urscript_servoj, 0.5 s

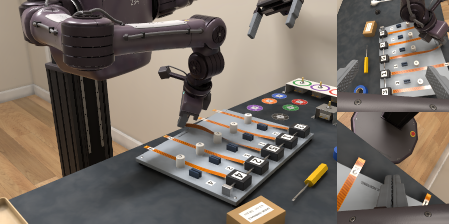R joints 91 24 -95 102 -83 28 136, 340 -20 42, -45 13 -89, -47 81 36, 1. L joints 110 64 -86 103 -64 42 -141, 499 146 283, 10 -75 -65, -92 19 -36, 110. Torso joints 600. Camera 916 -790 485, -58 71 -39, 79 62 -3
servoj([1.5922, 0.4102, -1.6509, 1.7866, -1.4472, 0.4808, 2.3733]) # right
rq_move(253) # right
servoj([1.9213, 1.1184, -1.4987, 1.7956, -1.1146, 0.7396, -2.4530]) # left
rq_move(0) # left
set_torso([0.600])

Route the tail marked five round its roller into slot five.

servoj([2.0298, 0.0401, -2.0509, 1.8109, -1.2792, 0.6067, 2.0898]) # right
rq_move(255) # right
servoj([1.9259, 1.1146, -1.4966, 1.7922, -1.1194, 0.7422, -2.4504]) # left
set_torso([0.597])
